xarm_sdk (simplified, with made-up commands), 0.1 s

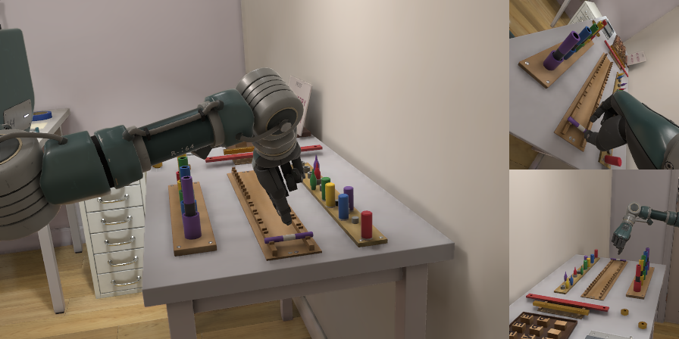R 588 -221 865, 25 2 -97, -13 99 -1, 7, tips 15 31 125, 16 63 126, 7 43 74, -10 40 66, -21 39 60. Base. Camera 526 -985 1177, 3 95 -30, 100 -5 -7
arm.set_servo_cartesian([588.2, -221.2, 864.8, -179.5, 14.4, -172.5])
arm.set_gripper_position(66)
arm.move_thumb(15.2, 30.6, 124.9)
arm.move_index(15.6, 62.7, 125.6)
arm.move_middle(6.6, 43.3, 73.8)
arm.move_ring(-10.0, 40.3, 66.1)
arm.move_little(-21.0, 39.3, 59.7)
base.move(0.0, 0.0, 0.0)

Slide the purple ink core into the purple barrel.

arm.set_servo_cartesian([588.6, -220.6, 860.1, -180.0, 14.6, -172.1])
arm.set_gripper_position(70)
arm.move_thumb(15.2, 30.1, 124.9)
arm.move_index(15.6, 62.9, 125.7)
arm.move_middle(6.1, 43.2, 74.0)
arm.move_ring(-10.0, 40.2, 66.1)
arm.move_little(-21.0, 39.1, 59.5)
base.move(0.0, 0.2, 0.0)
